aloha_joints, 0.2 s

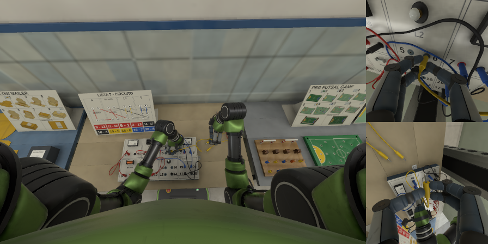R joints -4 -5 127 11 -108 -168, 354 -147 207, -46 21 -86, -89 -7 45, 7, tips 0 -12 127, 12 12 130, -12 12 130. L joints -23 -7 104 31 -94 127, 335 61 64, -28 18 -94, 6 -98 -21, 0, tips 0 5 142, 12 -16 148, -12 -3 142. Torso joints 716. Base. Head 0 62. Camera 95 0 904, 47 0 -88, 0 -100 0
[-0.401, -0.117, 1.816, 0.543, -1.648, 2.214, 0.00, 0.000, 0.005, 0.142, 0.012, -0.016, 0.148, -0.012, -0.003, 0.142, -0.071, -0.093, 2.221, 0.200, -1.881, -2.924, 0.05, 0.000, -0.012, 0.127, 0.012, 0.012, 0.130, -0.012, 0.012, 0.130, 0.716, 0.000, 0.000, 0.000, 0.000, 1.082]

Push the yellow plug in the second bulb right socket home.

[-0.399, -0.117, 1.818, 0.549, -1.653, 2.213, 0.12, 0.000, 0.018, 0.146, 0.012, -0.015, 0.147, -0.012, -0.015, 0.147, -0.070, -0.093, 2.222, 0.200, -1.881, -2.924, 0.00, 0.000, -0.009, 0.126, 0.012, 0.008, 0.128, -0.012, 0.008, 0.128, 0.716, 0.000, 0.000, 0.000, -0.001, 1.082]
